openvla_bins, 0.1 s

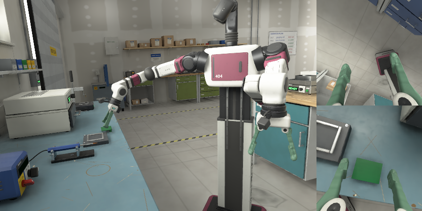R -308 103 1278, -42 91 3, -29 -17 94, 100. L 346 145 669, 6 98 20, -88 -4 47, 100. Camera 382, -6 -98 -20

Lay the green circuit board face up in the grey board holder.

128 128 128 128 128 128 255 128 128 128 128 128 128 255
